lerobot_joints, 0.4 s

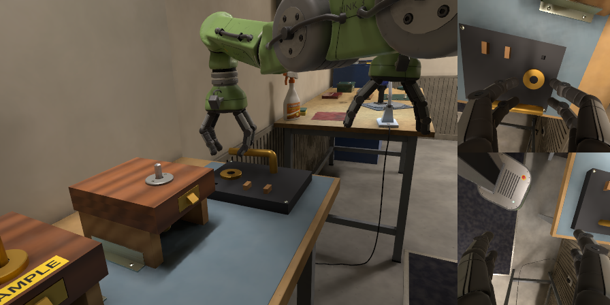R joints 5 -61 89 91 119 158 81, 345 -183 989, 3 12 -99, 88 47 8, 126, tips 18 -74 147, 18 74 147, -18 74 147, -18 -74 147. L joints -19 31 41 28 136 125 2, 619 19 937, -1 0 -100, 89 45 -1, 50, tips 18 33 146, 18 -33 146, -18 -33 146, -18 33 146. Torso joints 750. Base. Camera 112 502 1157, 69 -65 -31, -70 -71 -6
{"right_j1.pos": 4.8, "right_j2.pos": -61.4, "right_j3.pos": 89.3, "right_j4.pos": 90.6, "right_j5.pos": 118.9, "right_j6.pos": 158.3, "right_j7.pos": 81.4, "right_grip.pos": 100, "right_thumb_x.pos": 18.4, "right_thumb_y.pos": -73.8, "right_thumb_z.pos": 146.7, "right_index_x.pos": 18.4, "right_index_y.pos": 73.7, "right_index_z.pos": 146.7, "right_middle_x.pos": -18.4, "right_middle_y.pos": 73.7, "right_middle_z.pos": 146.7, "right_ring_x.pos": -18.4, "right_ring_y.pos": -73.7, "right_ring_z.pos": 146.7, "left_j1.pos": -19.1, "left_j2.pos": 31.1, "left_j3.pos": 41.0, "left_j4.pos": 27.6, "left_j5.pos": 136.0, "left_j6.pos": 124.6, "left_j7.pos": 2.2, "left_grip.pos": 39, "left_thumb_x.pos": 18.4, "left_thumb_y.pos": 33.1, "left_thumb_z.pos": 146.1, "left_index_x.pos": 18.4, "left_index_y.pos": -32.5, "left_index_z.pos": 146.2, "left_middle_x.pos": -18.4, "left_middle_y.pos": -32.7, "left_middle_z.pos": 146.3, "left_ring_x.pos": -18.4, "left_ring_y.pos": 32.6, "left_ring_z.pos": 146.3, "t1.pos": 749.6, "forward.pos": 0.0, "left.pos": 0.0, "turn_left.pos": 0.0}

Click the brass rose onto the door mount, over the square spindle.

{"right_j1.pos": 4.9, "right_j2.pos": -61.4, "right_j3.pos": 89.3, "right_j4.pos": 90.5, "right_j5.pos": 119.0, "right_j6.pos": 158.3, "right_j7.pos": 81.4, "right_grip.pos": 100, "right_thumb_x.pos": 18.4, "right_thumb_y.pos": -73.8, "right_thumb_z.pos": 146.7, "right_index_x.pos": 18.4, "right_index_y.pos": 73.6, "right_index_z.pos": 146.7, "right_middle_x.pos": -18.4, "right_middle_y.pos": 73.6, "right_middle_z.pos": 146.7, "right_ring_x.pos": -18.4, "right_ring_y.pos": -73.6, "right_ring_z.pos": 146.7, "left_j1.pos": -19.1, "left_j2.pos": 30.8, "left_j3.pos": 38.5, "left_j4.pos": 29.0, "left_j5.pos": 137.9, "left_j6.pos": 121.5, "left_j7.pos": 4.3, "left_grip.pos": 39, "left_thumb_x.pos": 18.4, "left_thumb_y.pos": 33.2, "left_thumb_z.pos": 146.1, "left_index_x.pos": 18.4, "left_index_y.pos": -32.6, "left_index_z.pos": 146.2, "left_middle_x.pos": -18.4, "left_middle_y.pos": -32.8, "left_middle_z.pos": 146.2, "left_ring_x.pos": -18.4, "left_ring_y.pos": 32.7, "left_ring_z.pos": 146.3, "t1.pos": 749.6, "forward.pos": 0.1, "left.pos": 0.0, "turn_left.pos": 0.0}
